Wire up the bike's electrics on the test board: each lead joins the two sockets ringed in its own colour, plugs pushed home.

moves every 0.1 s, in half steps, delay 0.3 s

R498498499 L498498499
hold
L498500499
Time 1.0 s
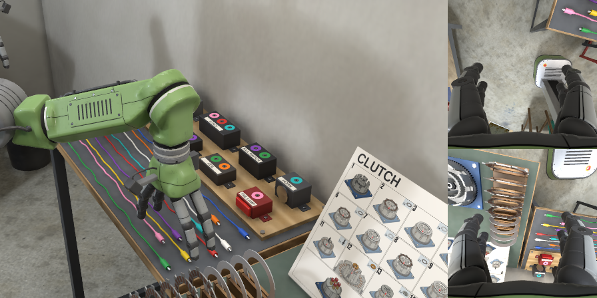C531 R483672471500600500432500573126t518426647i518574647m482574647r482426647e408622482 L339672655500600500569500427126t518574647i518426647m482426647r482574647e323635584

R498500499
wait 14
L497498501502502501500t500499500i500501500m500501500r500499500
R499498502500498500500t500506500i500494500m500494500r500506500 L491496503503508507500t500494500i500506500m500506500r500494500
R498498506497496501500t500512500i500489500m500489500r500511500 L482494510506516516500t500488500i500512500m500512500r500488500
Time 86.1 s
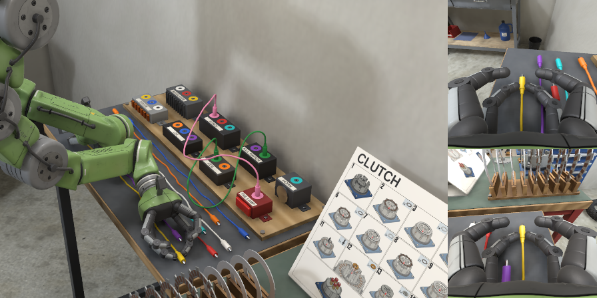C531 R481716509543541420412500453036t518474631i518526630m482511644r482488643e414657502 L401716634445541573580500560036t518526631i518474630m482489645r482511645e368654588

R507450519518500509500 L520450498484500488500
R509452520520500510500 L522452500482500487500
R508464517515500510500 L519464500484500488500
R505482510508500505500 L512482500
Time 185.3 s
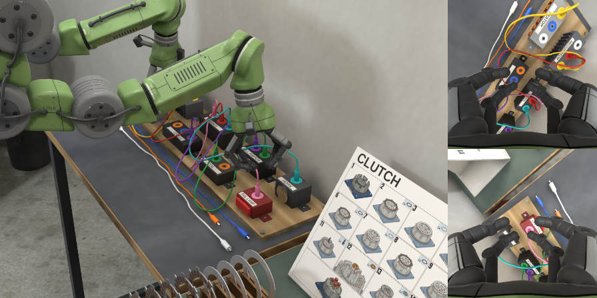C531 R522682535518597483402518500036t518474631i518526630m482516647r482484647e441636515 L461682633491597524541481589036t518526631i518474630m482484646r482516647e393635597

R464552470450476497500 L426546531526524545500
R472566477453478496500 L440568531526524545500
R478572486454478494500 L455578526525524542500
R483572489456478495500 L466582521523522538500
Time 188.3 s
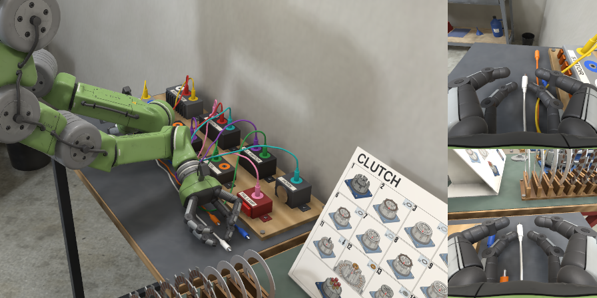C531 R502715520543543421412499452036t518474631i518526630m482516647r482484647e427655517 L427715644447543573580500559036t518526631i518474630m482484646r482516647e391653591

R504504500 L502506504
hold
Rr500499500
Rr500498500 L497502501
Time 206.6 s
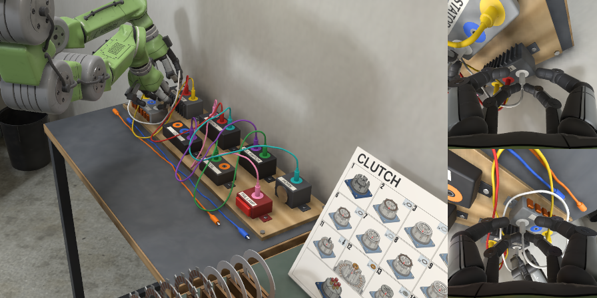C531 R453705655515590541406500535036t518474631i518526630m482509643r482491643e427639555 L464701683543590498507498600036t518526631i518474630m482491643r482509643e391641624

R502516494 L499516494
R500508496 L499508497
R500502496 L499502497
R500502496 L498500496
hold
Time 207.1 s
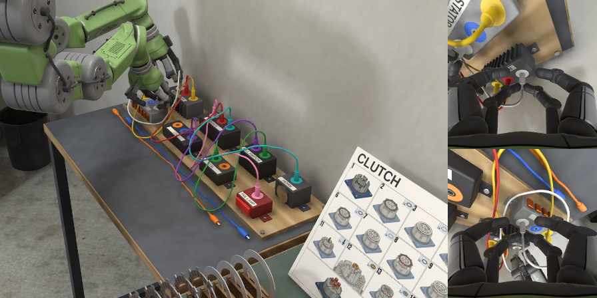C531 R453705655515591540406500535036t518474631i518526630m482509643r482492643e427639555 L464701683542591498507499600036t518526631i518474630m482491643r482509643e391641624

R499502494
hold
Lm500505497r500495497
Lm500492498r500508498
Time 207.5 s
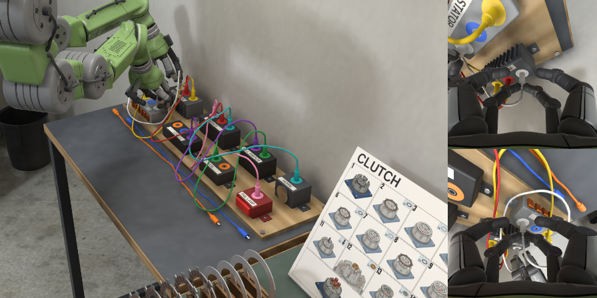C531 R453705655514591539406500535036t518474631i518526630m482509644r482492643e427638556 L464701683541591497508500600036t518526631i518474630m482491644r482508643e391641624

hold
L499502497m500492498r500508498
Lm500493502r500507502
Lm500498504r500502504
Lm500502503r500498503
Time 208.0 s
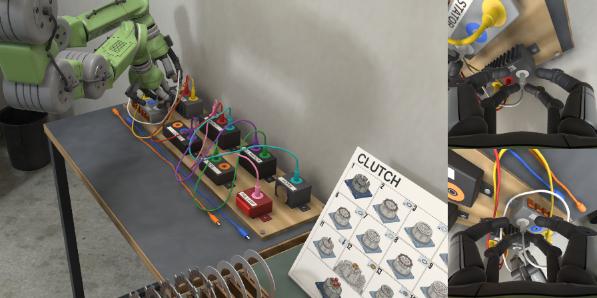C531 R453705655514591538406500535036t518474631i518526630m482509644r482492643e427638555 L464701683541591497508500600036t518526631i518474630m482487642r482513641e391641624

Lm500503503r500497503
Lr500498502
hold
hold
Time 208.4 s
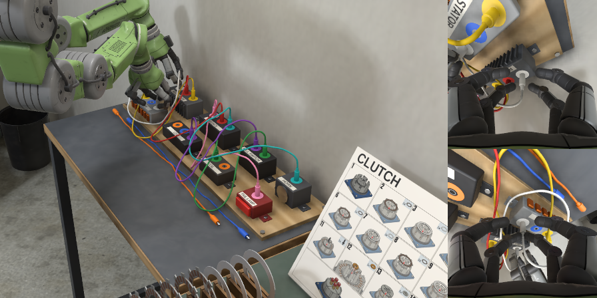C531 R453705655514591538406500535036t518474631i518526630m482509644r482492643e427638555 L464701683540591497508500600036t518526631i518474630m482482645r482518644e391641624

Rm500509499r500490499
Rm500508498r500492498
Rm500508498r500492498
Rm500508501r500492501
Rm500503503r500497503
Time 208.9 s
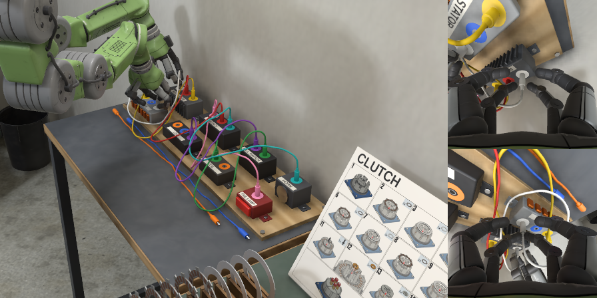C531 R453705655514591538406500535036t518474631i518526630m482510643r482491643e427638555 L464701683540591497508500600036t518526631i518474630m482484646r482516646e391641624

Rm500498503r500501503
Rm500497503r500503503
Rr500502502
hold
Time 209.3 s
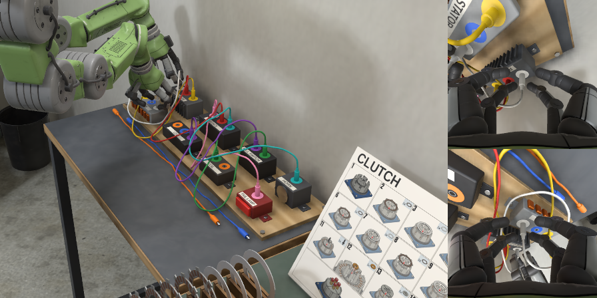C531 R453705654514591538406500535036t518474631i518526630m482519643r482482643e427638555 L464701683540591497508500600036t518526631i518474630m482484646r482516646e391641624

Rr500500501
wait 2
R498486496 L498486496
R494472494 L494472494
R491452487498500499500 L489456491
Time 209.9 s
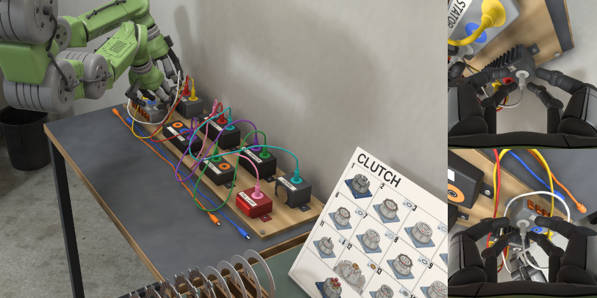C531 R453705654514591538406500535036t518474631i518526630m482517646r482484646e427638555 L464701683540591497508500600036t518526631i518474630m482484646r482516646e391641624

R489436476496498500500 L484442488501502503500
R490430456488494500500 L476436485506508509500
R496434431478490498500 L469440482514514516500
R511450405466486497500 L459452479520520525500
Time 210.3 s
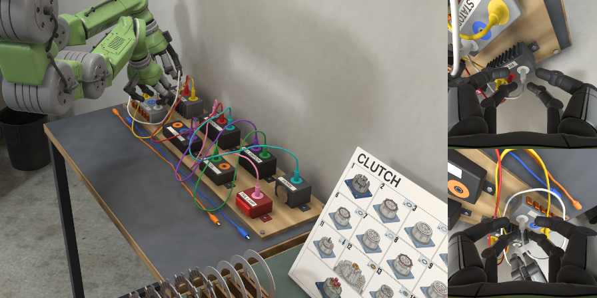C531 R452699654515592538406501535036t518474631i518526630m482517646r482484646e426637554 L463696683541591497508500600036t518526631i518474630m482484646r482516646e390640623

R527466387459482498500 L450468475526524530500
R544482379456480495500 L444482476526528533500
R552494377454478494500 L441494474528528534500
R557502377453478496500 L438502475528528534500
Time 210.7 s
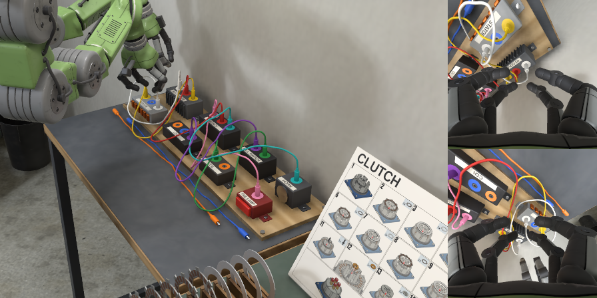C531 R452686639514596525404507528036t518474631i518526630m482517646r482484646e426634549 L456684680530595503517492598036t518526631i518474630m482484646r482516646e389637619

R557504377453480496500 L439504473528528534500
R557504377453480496500 L439504473528528534500
R558502376453480496500 L436506474527528536500
R558502376456480495500 L438508475528526534500
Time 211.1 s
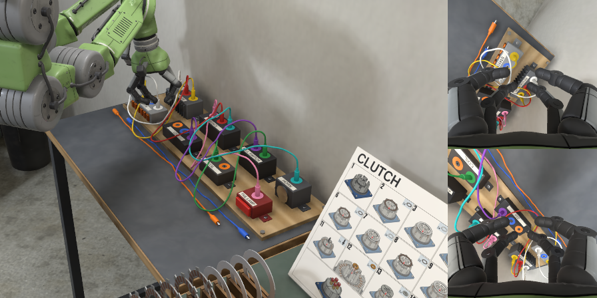C531 R462684613516599495402516508036t518474631i518526630m482517646r482484646e428631543 L443682675509598519540479589036t518526631i518474630m482484646r482516646e384640610

R558506376454478494500 L444512476528526534500
R557512377454480494500 L457524482528526534500
R556520379454480494500 L471538489528526534500
R553538387453478496500 L487552494529528533500
